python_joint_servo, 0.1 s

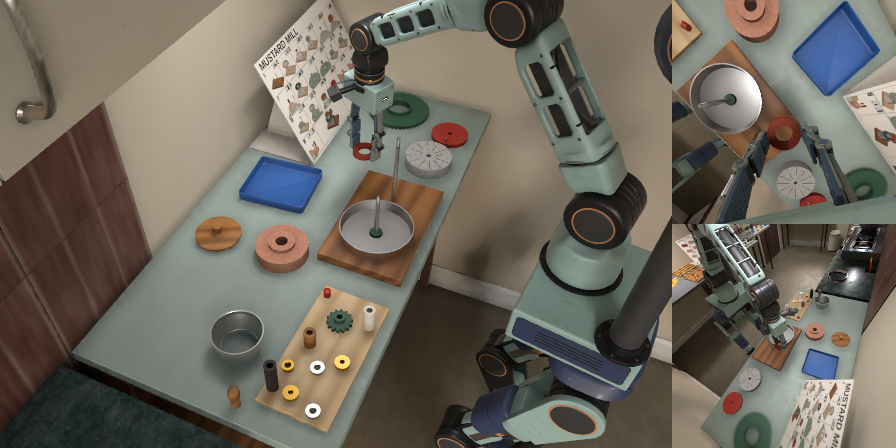R joints 6 32 -8 92 5 56 -90, 554 -103 171, 2 -1 -100, 97 -26 2, 53. Torso joints 374. Base. Camera 12 888 1070, 37 -59 -72, -85 -53 0
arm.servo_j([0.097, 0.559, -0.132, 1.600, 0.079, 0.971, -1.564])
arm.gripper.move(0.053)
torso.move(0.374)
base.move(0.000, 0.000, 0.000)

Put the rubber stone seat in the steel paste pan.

arm.servo_j([0.027, 0.450, -0.124, 1.726, 0.062, 0.964, -1.486])
arm.gripper.move(0.052)
